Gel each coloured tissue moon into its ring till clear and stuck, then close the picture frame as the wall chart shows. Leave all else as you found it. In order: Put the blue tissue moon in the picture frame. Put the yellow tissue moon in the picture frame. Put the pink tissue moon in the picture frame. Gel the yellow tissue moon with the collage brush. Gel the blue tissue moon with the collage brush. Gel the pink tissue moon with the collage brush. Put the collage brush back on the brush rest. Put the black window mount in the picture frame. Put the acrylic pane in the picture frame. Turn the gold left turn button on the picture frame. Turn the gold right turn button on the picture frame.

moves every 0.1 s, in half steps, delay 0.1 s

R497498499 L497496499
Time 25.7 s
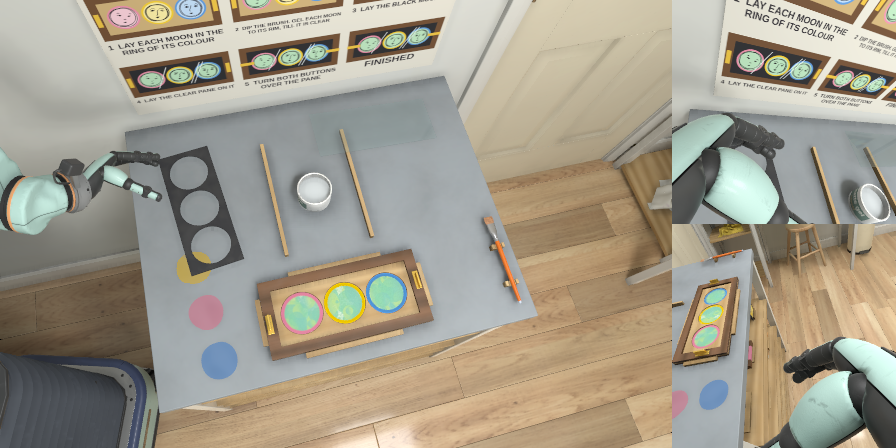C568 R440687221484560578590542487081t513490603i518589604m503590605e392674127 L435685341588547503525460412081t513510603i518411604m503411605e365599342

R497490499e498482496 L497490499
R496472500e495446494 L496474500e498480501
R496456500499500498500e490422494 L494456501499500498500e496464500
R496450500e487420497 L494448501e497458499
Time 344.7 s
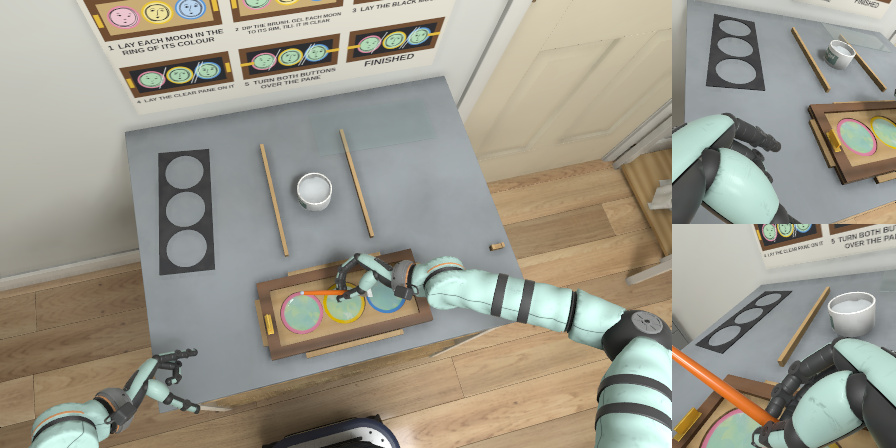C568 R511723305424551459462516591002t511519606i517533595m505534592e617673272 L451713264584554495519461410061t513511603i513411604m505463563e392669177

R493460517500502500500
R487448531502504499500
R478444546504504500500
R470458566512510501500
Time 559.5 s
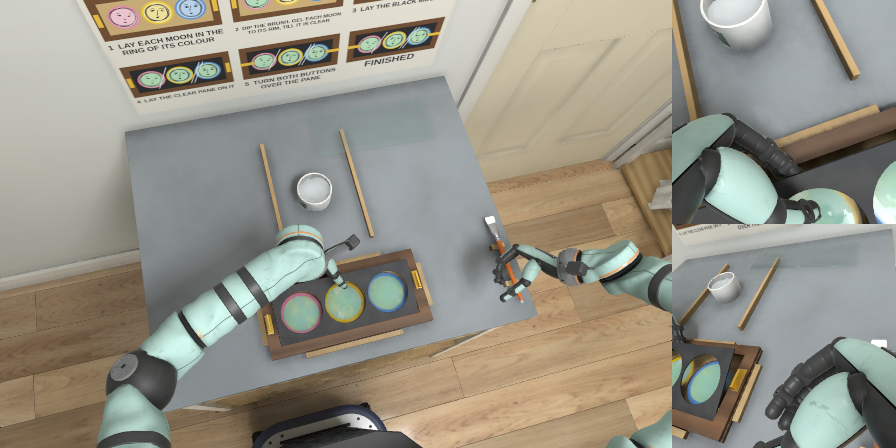C568 R583713306428554457476539589020t512500605i517533595m505533592e635627258 L512730311552576462535440428025t515482605i518451607m506438604e440681260

L500496500510526515500
L502496499510526515500
L502496499509526513500
L500496500507520510500
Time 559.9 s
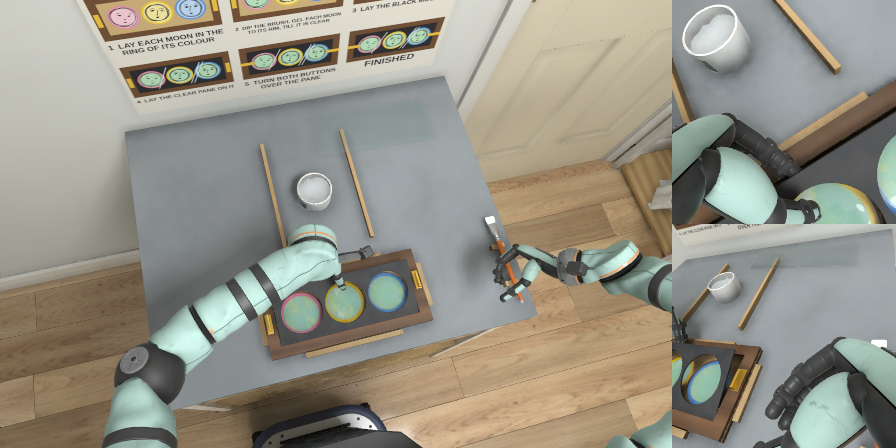C568 R583713306428554457476539589020t512500605i517533595m505533592e635627258 L512730311533585459524450417025t515482605i518451607m506438604e444677262

L499498503505512506500
L498500505
L496500506
L496500509500500500500
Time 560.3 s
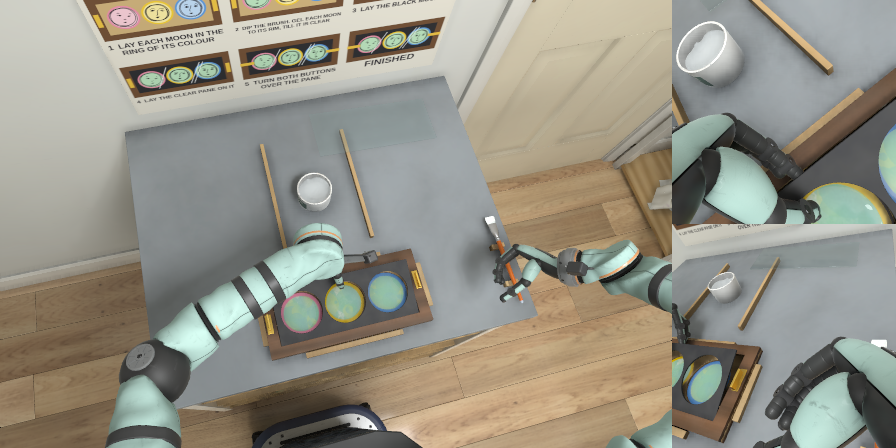C568 R583713306428554457476539589020t512500605i517533595m505533592e635627258 L511731313528587459521453414025t515482605i518451607m506438604e446677263

L496500511
L495498512
L495496512t499501500i500496500
Li500495500
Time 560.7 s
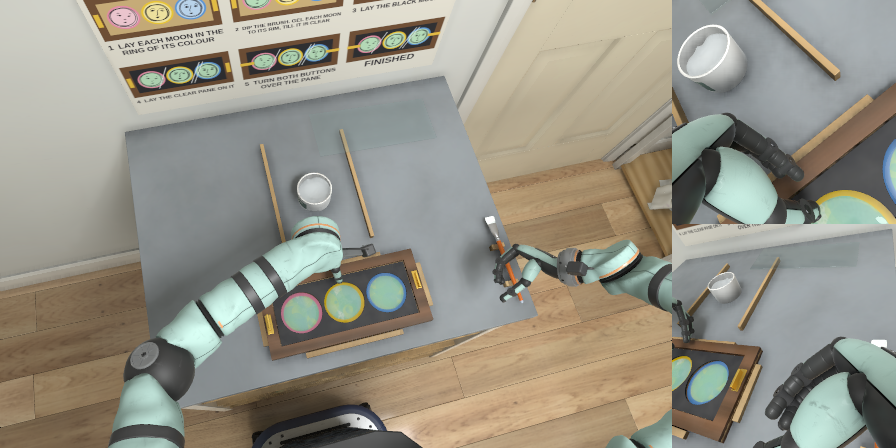C568 R583713306428554457476539589020t512500605i517533595m505533592e635627258 L511731316528587459521453414026t515482605i518451607m506438604e448676263

hold
hold
Li499499499
L499494498t498499500i499493499m498502501
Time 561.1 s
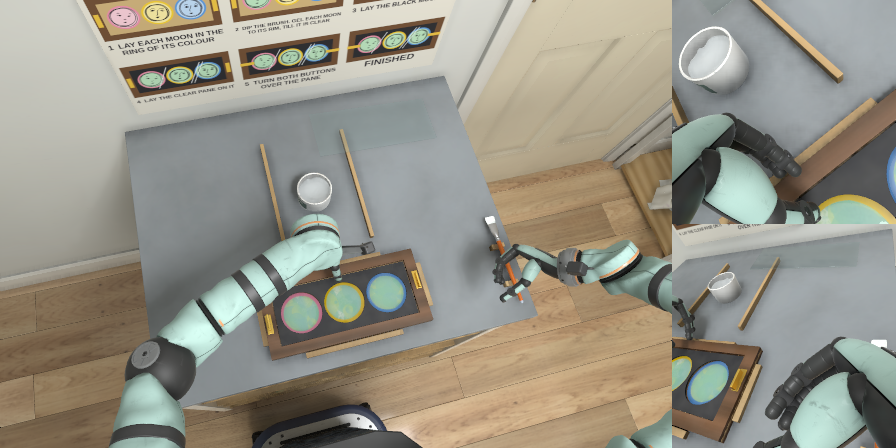C568 R583713306428554457476539589020t512500605i517533595m505533592e635627258 L511731316528587459521453414028t514483605i518447607m506438604e448676263

L499478498t498504500i500488499m498496501
L496460497t499510499i500483499m498491500
L488444495502502495500t500515500i500482500m499485500
L478436491504504489500t500517500i500482500m500483500
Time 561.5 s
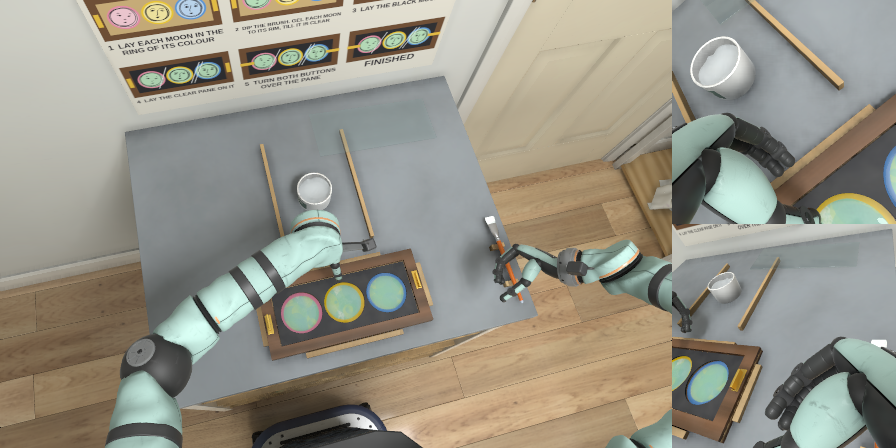C568 R583713306428554457476539589020t512500605i517533595m505533592e635627258 L510726316528587459520453414044t513489605i518432606m504432605e447674264

L461450488504508480500t500518499i500484499m500482500
L445470485505510473500t500513498i500488498m500487500
L440482483507512470500
L439490481507512470500t500503499
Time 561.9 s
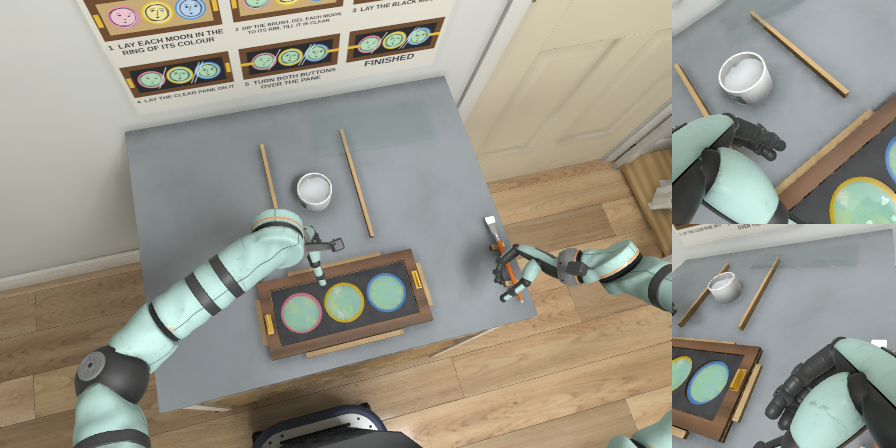C568 R583713306428554457476539589020t512500605i517533595m505533592e635627258 L500716314541582461505455411081t513509604i518412604m503411606e428676258

L439494481506512468500
L440494483506512468500
L440494483507512470500
L440494483506512468500
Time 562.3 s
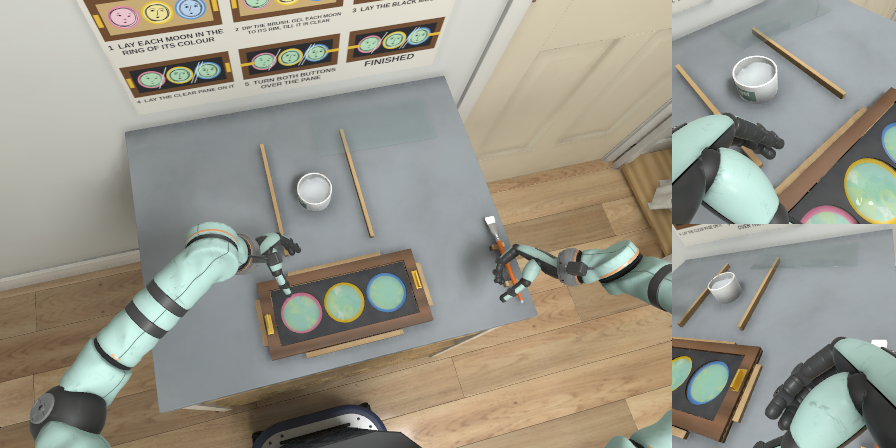C568 R583713306428554457476539589020t512500605i517533595m505533592e635627258 L487715310556573461486462409081t513510603i518411604m503411606e415683246

L440494483506512468500
L443494484507510470500
L453494486505508475500
L465496488505508482500
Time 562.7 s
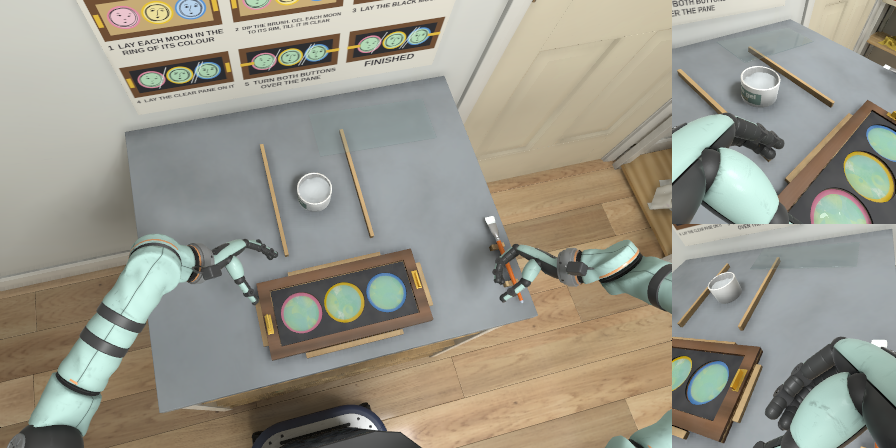C568 R583713306428554457476539589020t512500605i517533595m505533592e635627258 L476713307568561460472471409081t513510603i518411604m503411606e409688236

L481498494502504490500
hold
L499498498
hold
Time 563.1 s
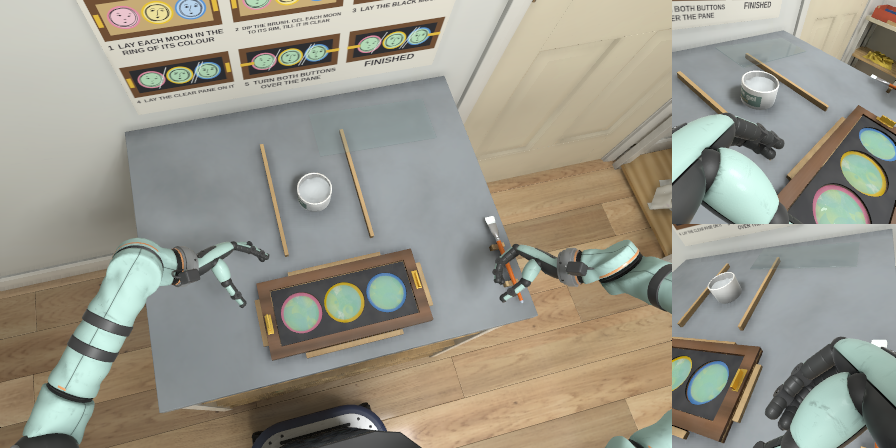C568 R583713306428554457476539589020t512500605i517533595m505533592e635627258 L473713306570559459469473409081t513510603i518411604m503411606e409689234

hold
hold
hold
hold
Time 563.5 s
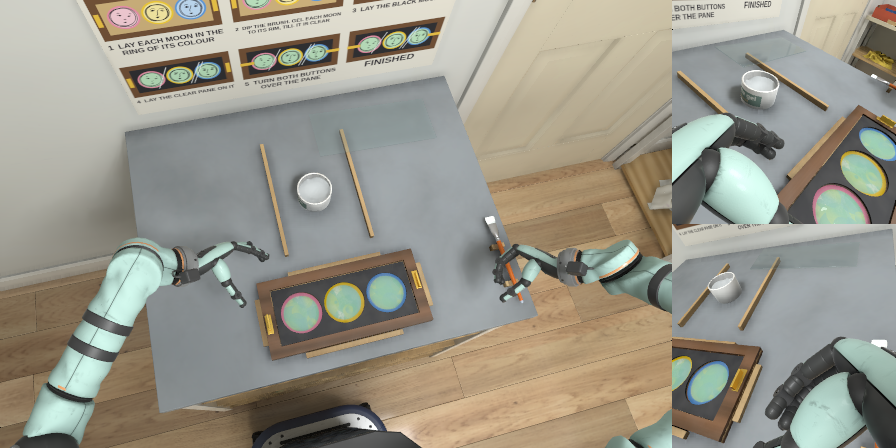C568 R583713306428554457476539589020t512500605i517533595m505533592e635627258 L473713306570559459469473409081t513510603i518411604m503411606e408689234

B499497505
B496491516
B493484528
B491477539
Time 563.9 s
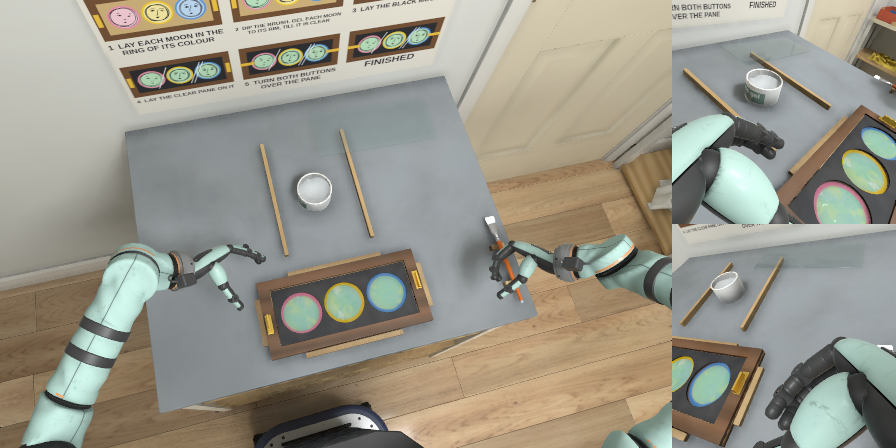C568 R581713309430554453472540587020t512500605i517533595m505533592e636627263 L471713304572558462473473408081t513510603i518411604m503411606e411689229

B489471550
B487466560
B486461566
B485458571
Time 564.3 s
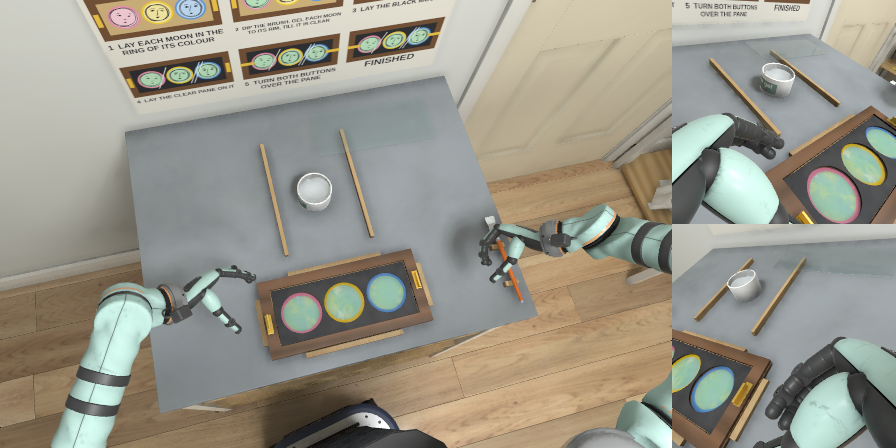C568 R576713317440554442457539581020t512500605i517533595m505533592e638627282 L469713293577558476490473404081t513510603i518411604m503411606e422689208

B485457574
B485457574
B485459572
B486461568
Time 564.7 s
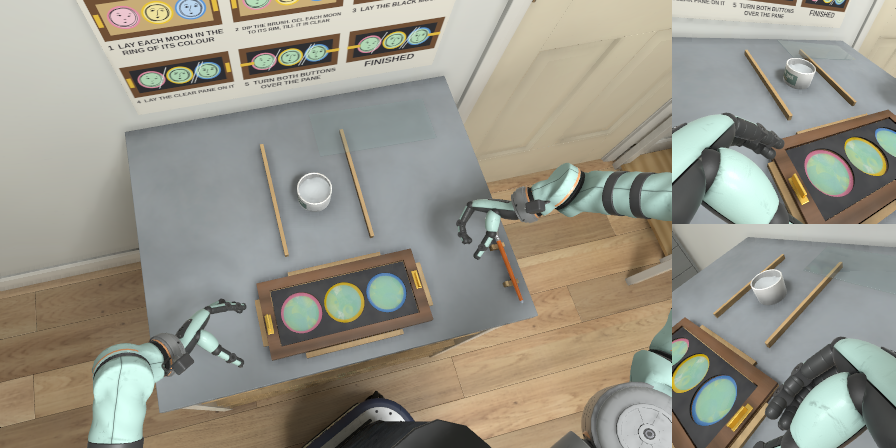C568 R567713327454554429439539569020t512500605i517533595m505533592e635627306 L469713279581559494512473404081t513510603i518411604m503411606e442689186

B487465561
B488470553
B491476542
B493482530
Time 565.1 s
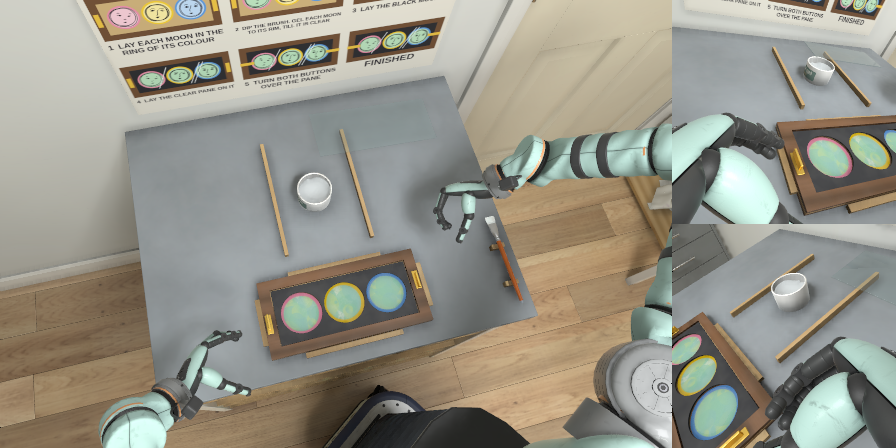C568 R559714332467554423429539558020t512500605i517533595m505533592e629627323 L470713268581559507528473408081t513510603i518411604m503411606e459689172

B495489518
hold
hold
hold
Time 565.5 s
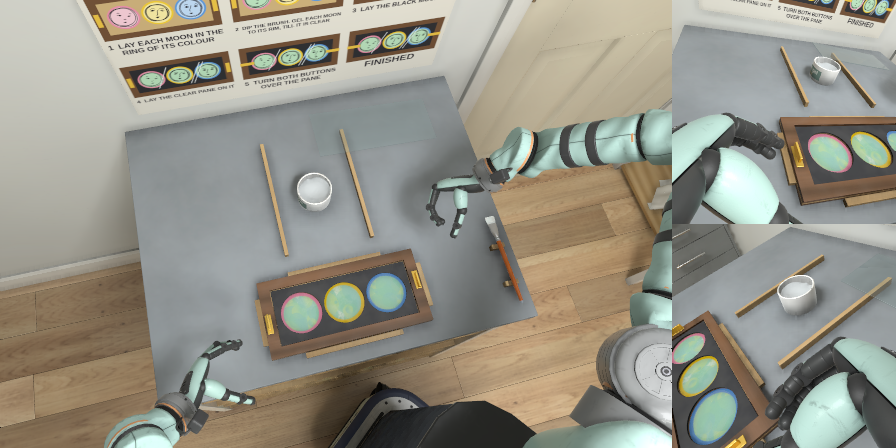C568 R558713333469554422427539556020t512500605i517533595m505533592e628627326 L471713266580559510531473409081t513510603i518411604m503411606e463689170

hold
hold
hold
hold
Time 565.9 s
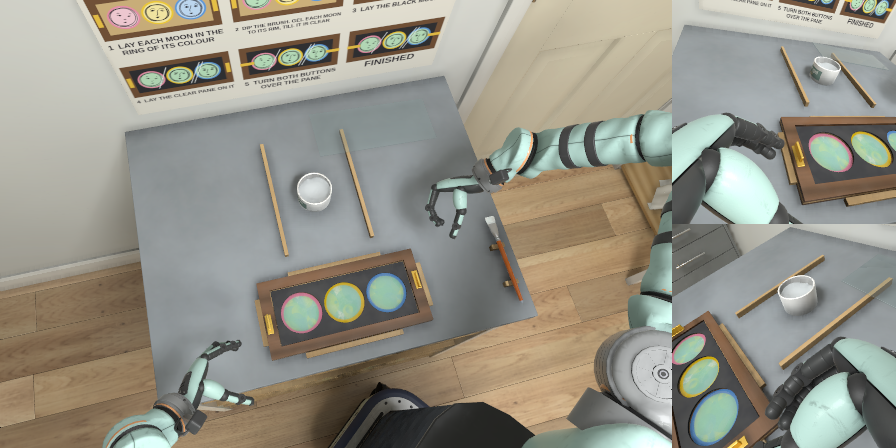C568 R558713333469554422427539556020t512500605i517533595m505533592e629627326 L471713267580559510531473409081t513510603i518411604m503411606e463689170

hold
hold
hold
hold
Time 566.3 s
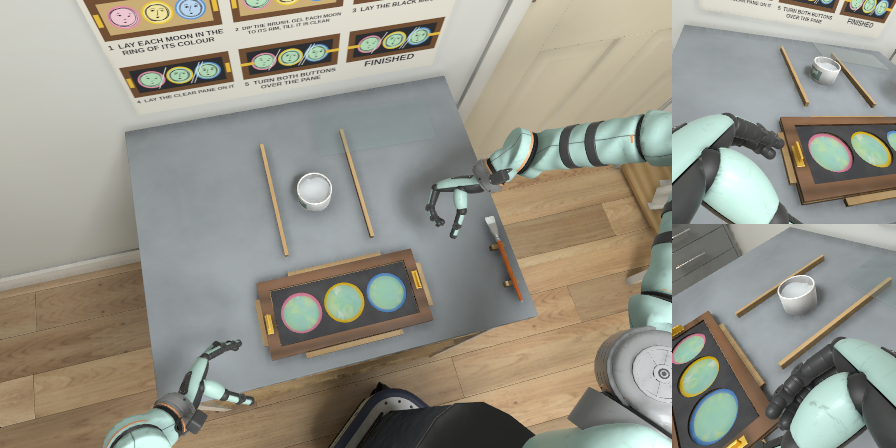C568 R558713333469554422427539556020t512500605i517533595m505533592e629627326 L471713266581559510531473409081t513510603i518411604m503411606e463689170

hold
hold
hold
hold
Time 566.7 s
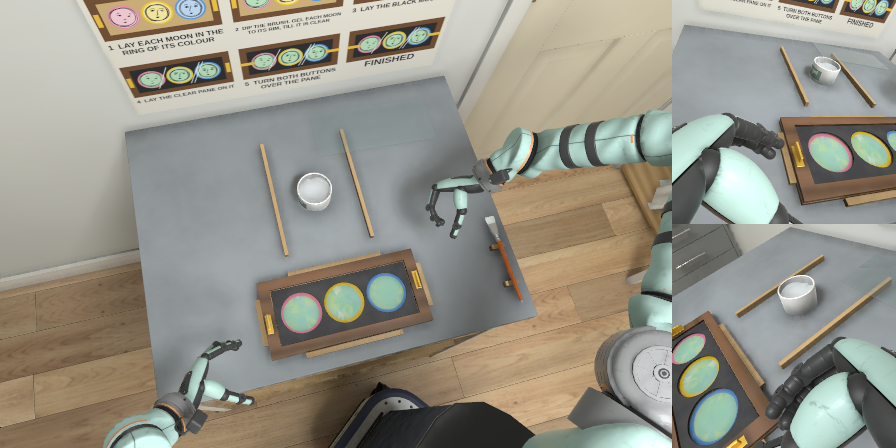C568 R558713333469554422427539556020t512500605i517533595m505533592e629627326 L471713267580559510531473409081t513510603i518411604m503411606e463689170

hold
hold
hold
hold
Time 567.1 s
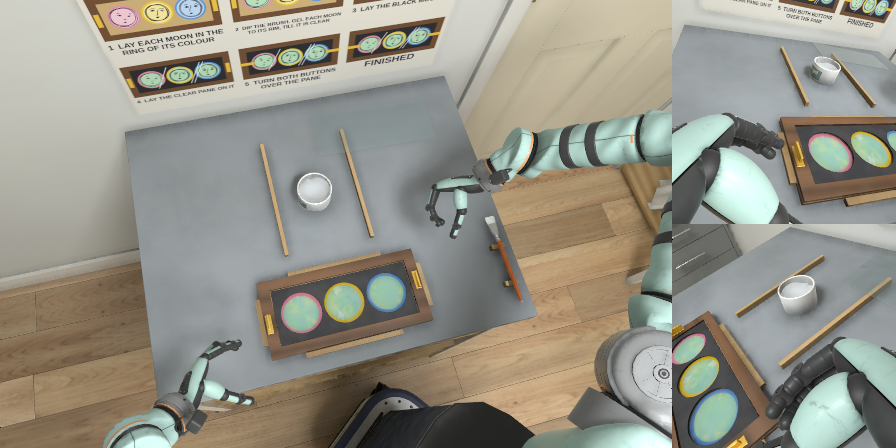C568 R558713333469554422427539556020t512500605i517533595m505533592e629627326 L471713267580559510531473409081t513510603i518411604m503411606e463689170

hold
hold
hold
hold
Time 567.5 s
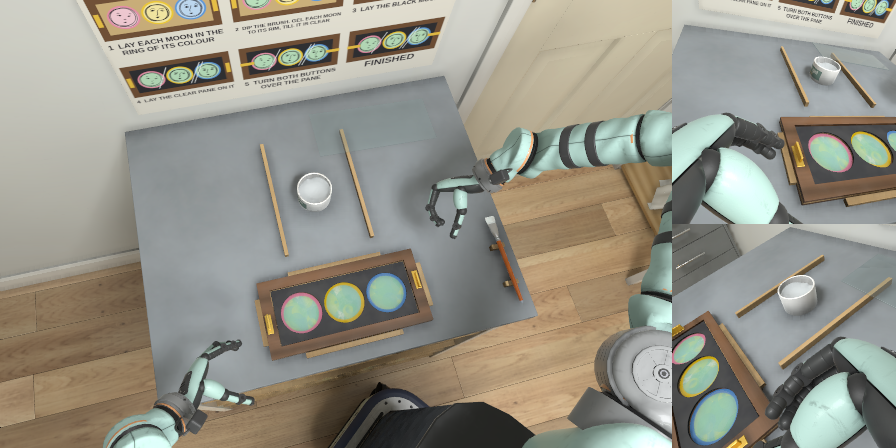C568 R558713333469554422427539556020t512500605i517533595m505533592e629627326 L471713267580559510531473409081t513510603i518411604m503411606e463689170

hold
hold
hold
hold
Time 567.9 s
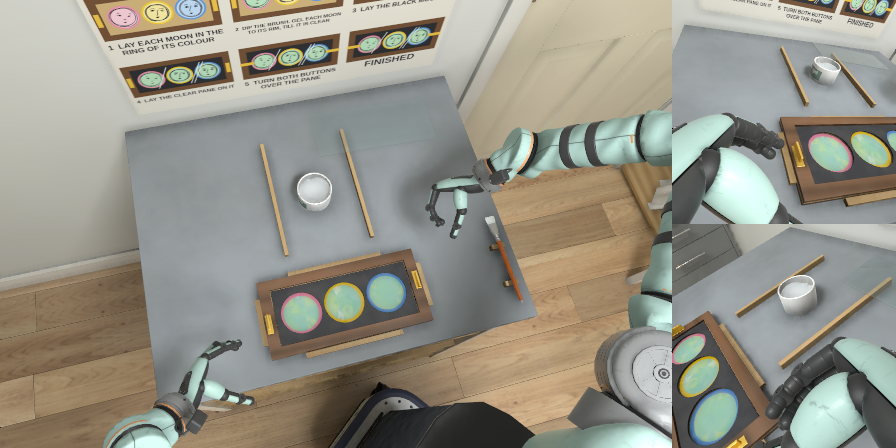C568 R558713333469554422427539556020t512500605i517533595m505533592e629627326 L471713267580559510531473409081t513510603i518411604m503411606e463689170

hold
hold
hold
hold
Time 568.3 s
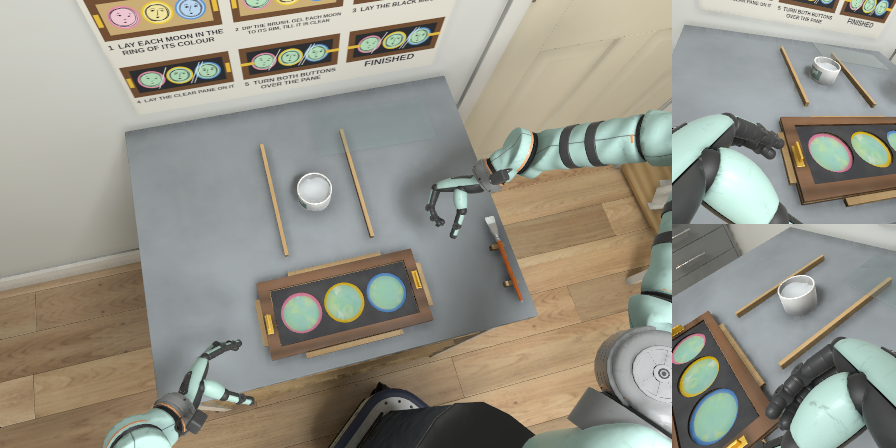C568 R558713333469554422427539556020t512500605i517533595m505533592e629627326 L471713267580559510531473409081t513510603i518411604m503411606e463689170

hold
hold
hold
hold
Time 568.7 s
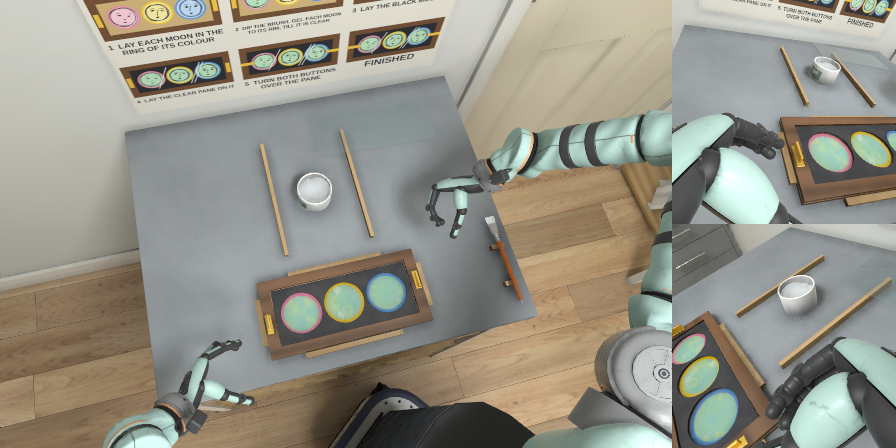C568 R558713333469554422427539556020t512500605i517533595m505533592e629627326 L471713267580559510531473409081t513510603i518411604m503411606e463689170

hold
hold
hold
hold
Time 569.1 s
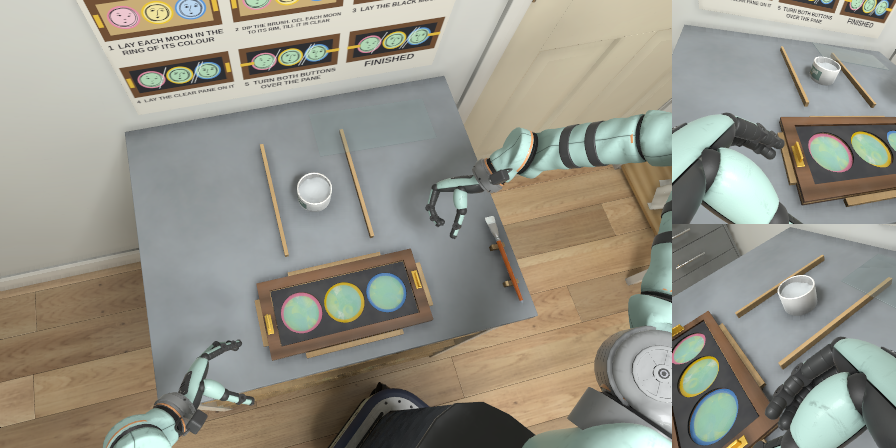C568 R558713333469554422427539556020t512500605i517533595m505533592e629627326 L471713267580559510531473409081t513510603i518411604m503411606e463689170

hold
hold
hold
hold
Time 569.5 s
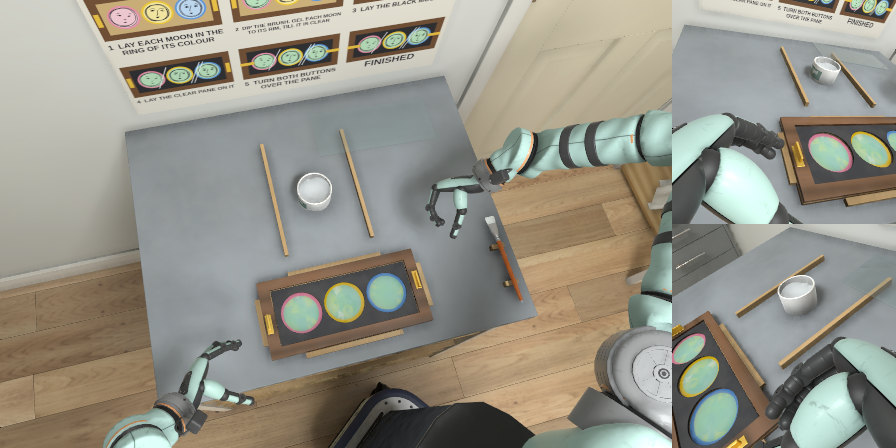C568 R558713333469554422427539556020t512500605i517533595m505533592e629627326 L471713267580559510531473409081t513510603i518411604m503411606e463689170

hold
hold
hold
hold
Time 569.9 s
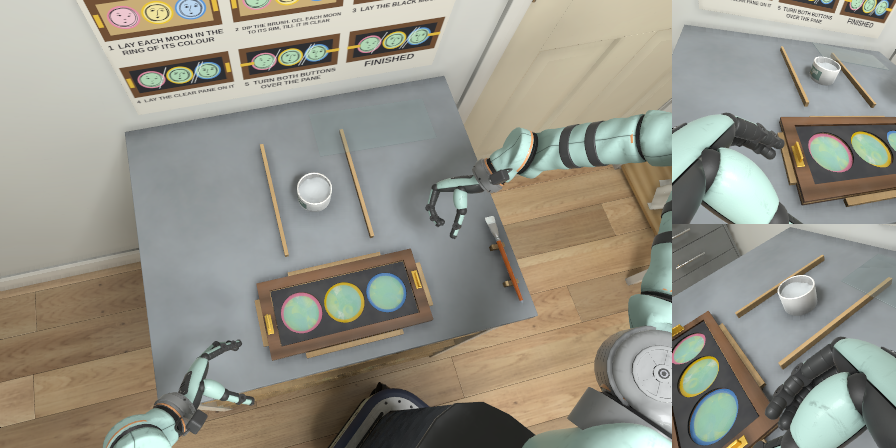C568 R558713333469554422427539556020t512500605i517533595m505533592e629627326 L471713267580559510531473409081t513510603i518411604m503411606e463689170

hold
hold
hold
hold
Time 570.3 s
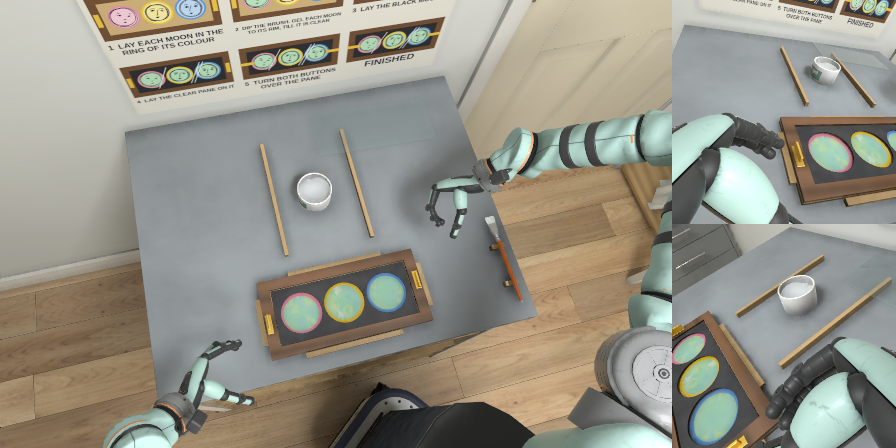C568 R558713333469554422427539556020t512500605i517533595m505533592e629627326 L471713267580559510531473409081t513510603i518411604m503411606e463689170

hold
hold
hold
hold
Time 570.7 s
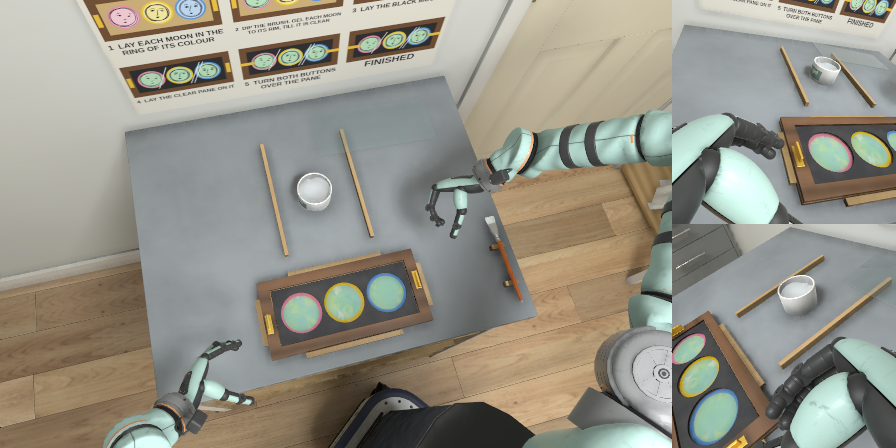C568 R558713333469554422427539556020t512500605i517533595m505533592e629627326 L471713267580559510531473409081t513510603i518411604m503411606e463689170

hold
hold
Ri500501501
Rt500495500i502513506m499507504
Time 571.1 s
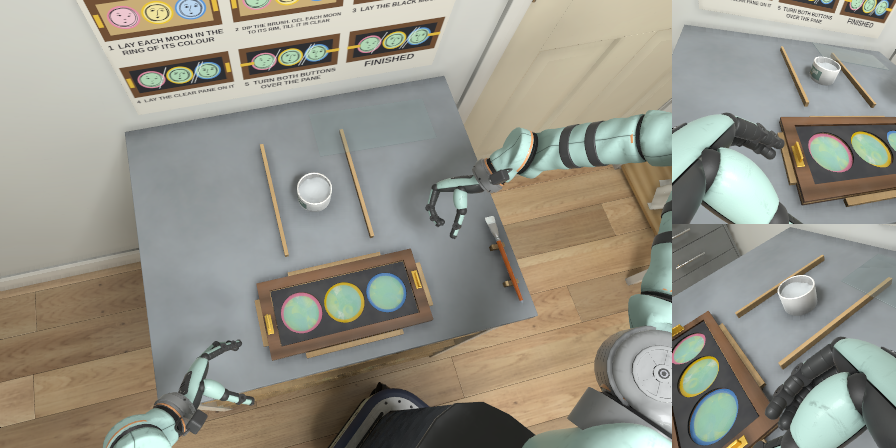C568 R558713333469554422427539556020t512500605i517533595m505533592e629627326 L471713267580559510531473409081t513510603i518411604m503411606e463689170

Rt500483496i504542509m497529511
Rt499476490i502561500m497556507
Rt499476486i500560488m500563496
Rt501484488i498537486m502549488
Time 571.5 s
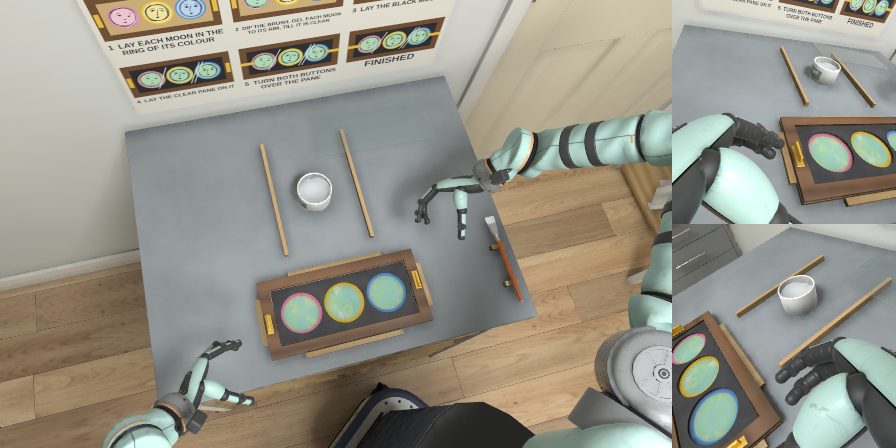C568 R558713333469554422427539556081t512481599i520584603m501574603e629627326 L471713267580559510531473409081t513510603i518411604m503411606e463689170

Ri498517490
hold
Rt500498498
hold
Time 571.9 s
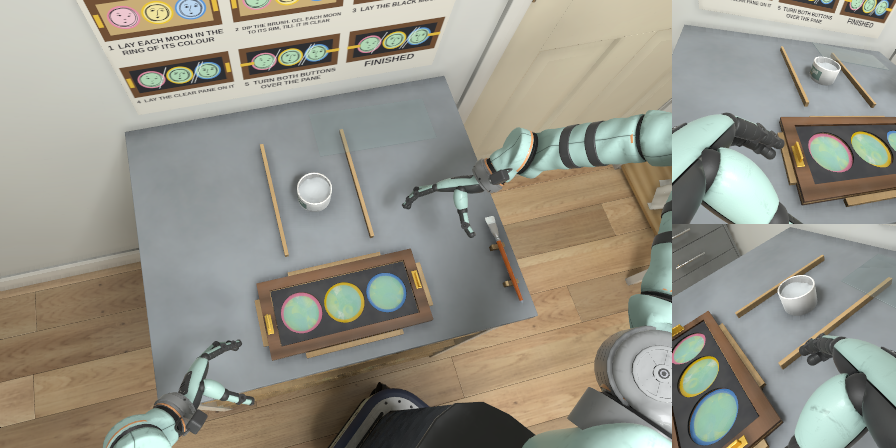C568 R558713333469554422427539556081t513469589i518610590m504610591e629627326 L471713267580559510531473409081t513510603i518411604m503411606e463689170

hold
hold
R499496498
R492496511508502503500
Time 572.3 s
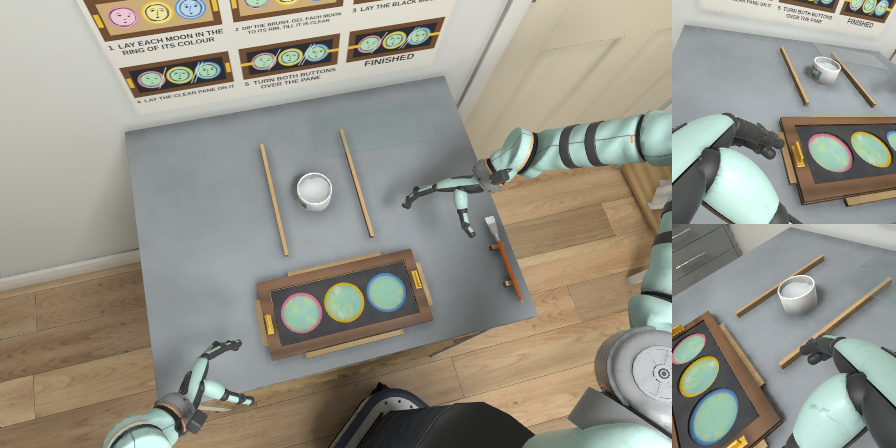C568 R558713333469554422427539556081t512469589i517610590m504611591e628627326 L471713267580559510531473409081t513510603i518411604m503411606e463689170

R472498538521506507500
R447498573537512511500
R426494606553520512500
R416488631563528509500
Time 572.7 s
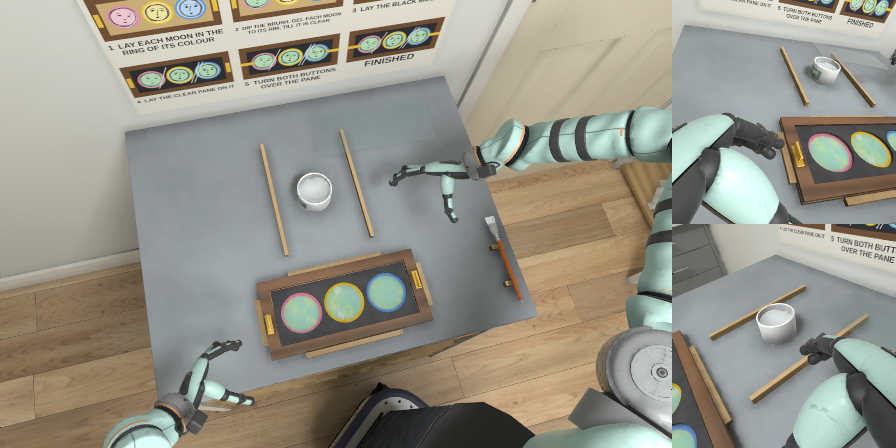C568 R549714346461567437429522567081t513469589i517610590m504611591e626629328 L471713266580559510531473409081t513510603i518411604m503411606e463689170

R422484644565536501500
R438484645562542489500
R461490629550546480500e456540515 Le500500500
R484502602535544471500e465548511
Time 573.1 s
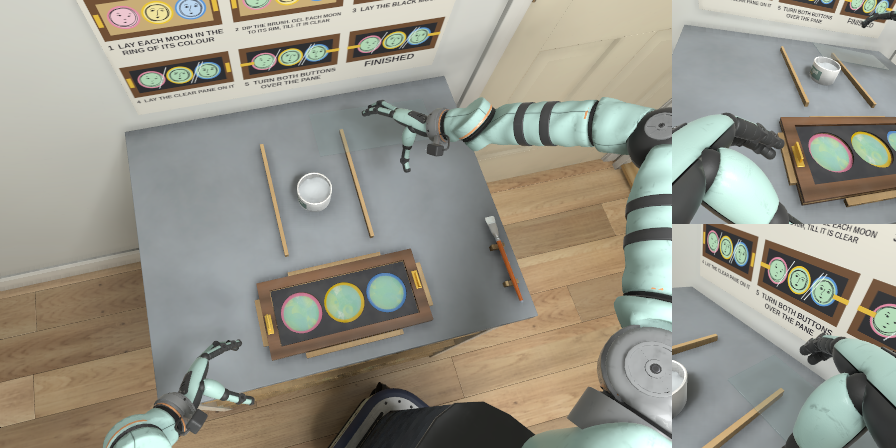C568 R533712379453587484450488586081t513469589i517610590m504611591e616634332 L471713267580559510531473409081t513510603i518411604m503411606e463689170

R507520568515538463500e469554509
R515524539500530464500e471548505
R519524515492520470500e475536504
R514518502491512478500e482524500
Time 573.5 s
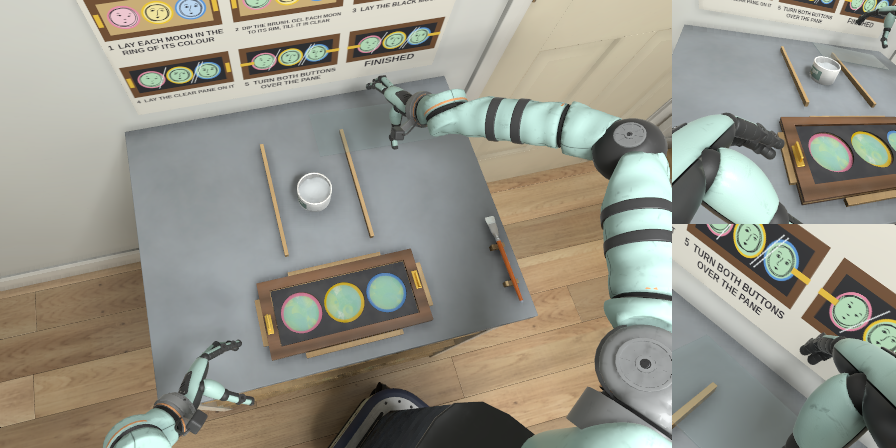C568 R536719393477597499471494595081t513469589i517610590m504611591e609645334 L471713267580559510531473409081t513510603i518411604m503411606e463689170

R509508496496506487500e487518502
hold
R501496497
hold
